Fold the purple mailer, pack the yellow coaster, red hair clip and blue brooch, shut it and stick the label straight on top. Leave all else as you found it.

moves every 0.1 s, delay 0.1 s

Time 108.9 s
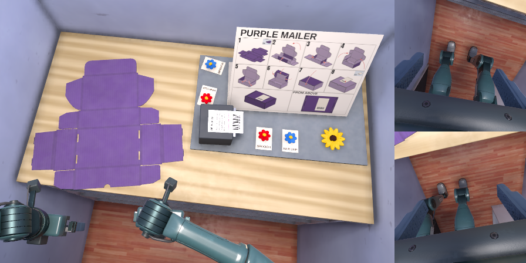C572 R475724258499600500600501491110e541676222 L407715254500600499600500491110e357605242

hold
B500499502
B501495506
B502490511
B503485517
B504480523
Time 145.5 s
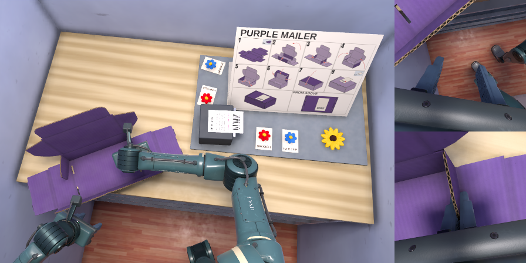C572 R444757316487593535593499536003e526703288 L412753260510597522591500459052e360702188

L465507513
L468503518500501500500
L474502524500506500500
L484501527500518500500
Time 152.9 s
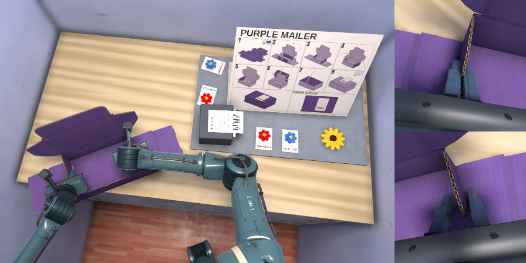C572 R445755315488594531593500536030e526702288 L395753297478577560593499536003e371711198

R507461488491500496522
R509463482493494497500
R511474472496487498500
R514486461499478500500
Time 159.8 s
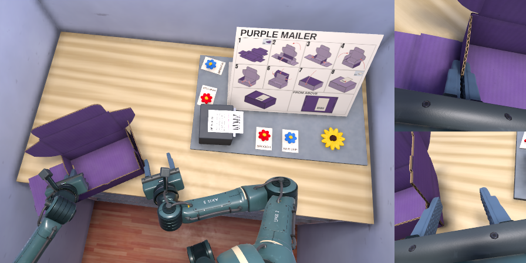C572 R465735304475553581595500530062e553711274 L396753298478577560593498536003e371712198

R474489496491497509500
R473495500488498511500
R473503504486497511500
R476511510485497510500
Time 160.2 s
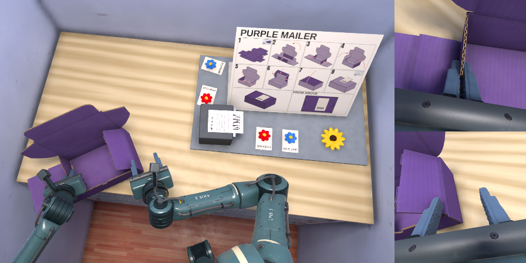C572 R454731303464559572593514534061e546712276 L395753297478577560593498536003e371711198

R480514513485497509500
R483515516486497506500
R485515518487497504494
R487515518488497502500
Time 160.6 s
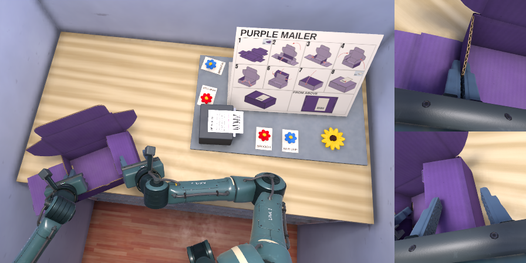C572 R446736308455569557589531533061e545711278 L395753297477577560593499536003e371711198

R489516515489497501490
R490516509494498500500e493497505
R493517503499499497488
R497518499503500489500
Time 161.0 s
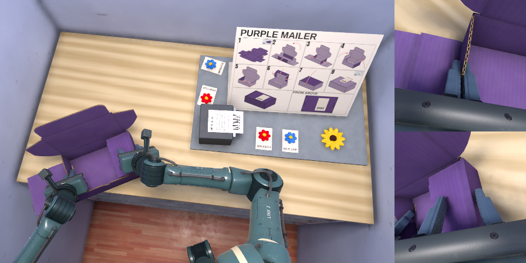C572 R442741313452574547587537532047e543710280 L395753297477577560593499536003e371711198

R497521498505500483488
R499521499505500481500
R499519498504499483494
R501516499503499486500
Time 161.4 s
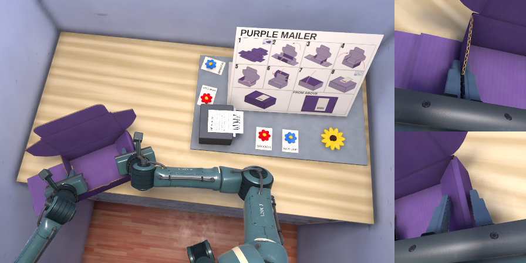C572 R443746314470578554593513533028e533710282 L395753297477577560593499537003e371711198

R502512499502499490472
R505507500501499494500
R506504499
R506504500
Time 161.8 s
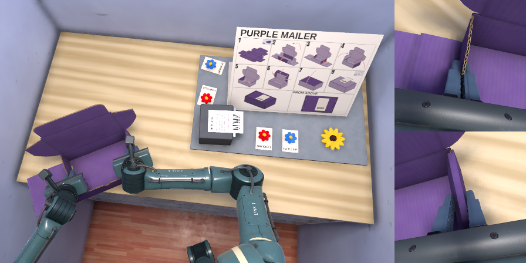C572 R444748314478579557594501535019e532709282 L395753297477577560593499537003e371712198

R505503500
R504503501500501498500
hold
hold
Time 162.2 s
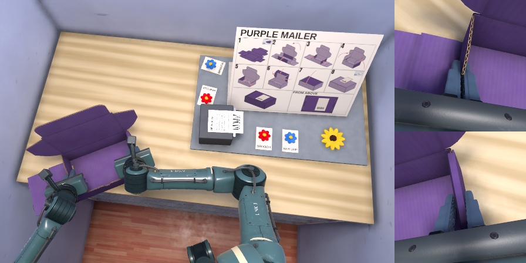C572 R445748314477579556594502535016e532710282 L395753297478577560593499536003e371711198

hold
hold
R504501501
R505499501
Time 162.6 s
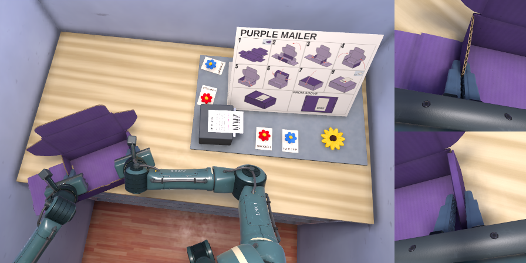C572 R445748314477579556594502535016e533710282 L395753297478577560593499536003e371711198

hold
hold
hold
hold
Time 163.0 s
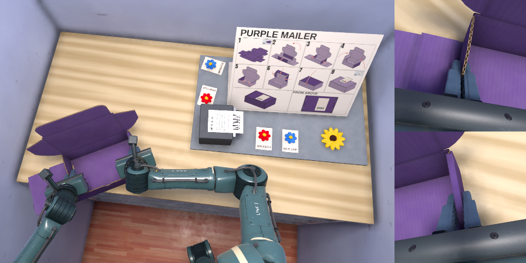C572 R446748314478580556594501535009e533709282 L396753298478577560593499536003e371711198

hold
hold
L500504499500500501523
L500500497
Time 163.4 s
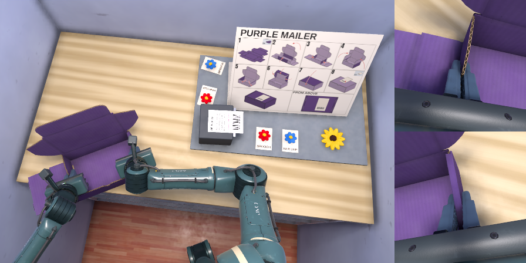C572 R446748314479580557594500535009e533709282 L396753298478577560593499536003e371711198

R500500501 L503486489
L507471480
L509462476500500500500e487489492
L507463473
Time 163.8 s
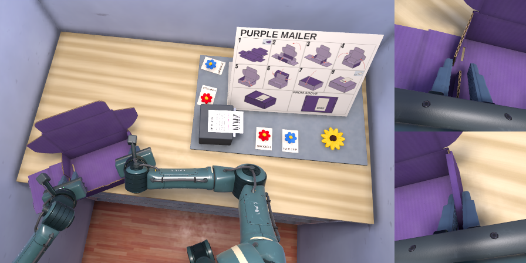C572 R446748314479580557594500534009e533709282 L397745292477576560593500536026e369711196

L500473466
L493485458500501501474
L487500455503502504500
L484512456506504508500
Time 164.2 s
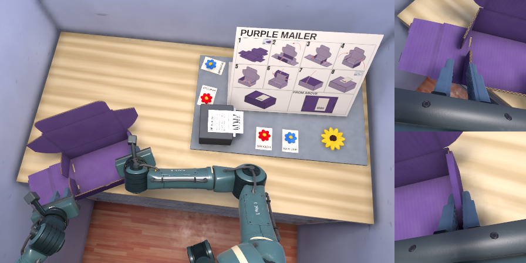C572 R446748314479580557594500534009e533709282 L397736277477576561594500535017e363706188

L484524462509507512500
L485531470512508514500
L488535482512503507500
L489536493511498499500
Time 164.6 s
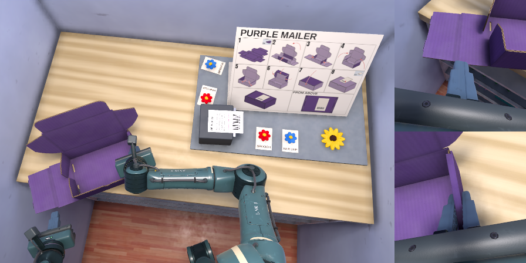C572 R446748314479580557594500534009e533709282 L389748262471561574595510529000e359699163

L488535503510494495500
L488534508509494495500e512516498
L488527516506496496500e509515507
L488516522e505511514
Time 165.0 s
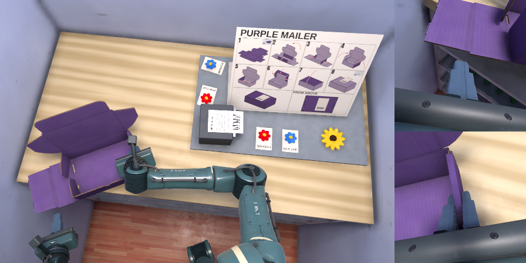C572 R446748314479580557594500534009e533709282 L385762265469553579593500536000e364705162

L488502522e500504514
L489491516500500500515
L491480508
L494472504500500500534
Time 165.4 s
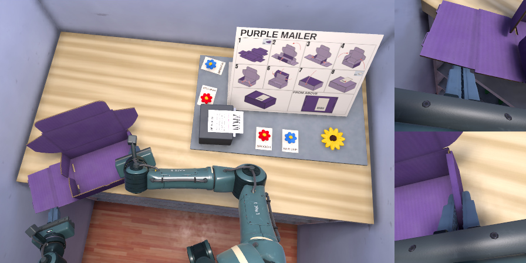C572 R446748314479580557594500534009e533709282 L380761272469553579593499537005e364706166

L497468502
L502467502
L507468503
L513469505501500500516
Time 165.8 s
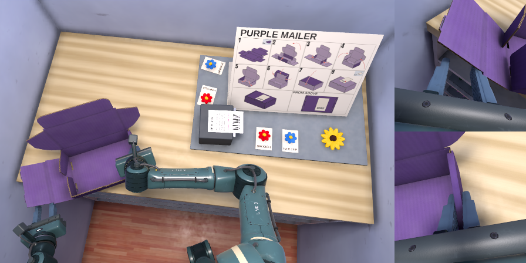C572 R446748314478580556594502534009e533709282 L379748272469554579593500537034e360700166

L518471507e498500512
L519474508
L521478509
L525481510500500499512
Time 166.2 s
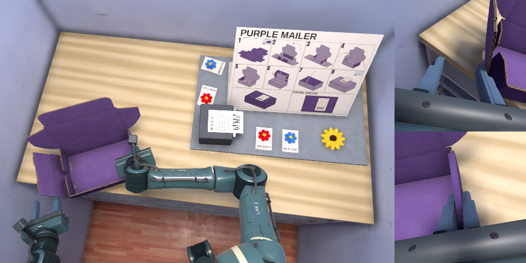C572 R446748314478580556594502534009e533709282 L386737275469553579593500537050e359700170

L524485512499500494500
L522489514499501488500
L520495517499501484500
L518502520498502483500
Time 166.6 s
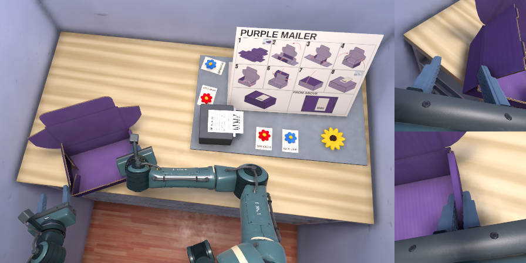C572 R447748315479580556594501534010e534709282 L394731280474557578592492537058e362705177

L516508524496503482500
L509513524495503483500
L504516524494503485500e499496517
L499517523493504487495e498494519
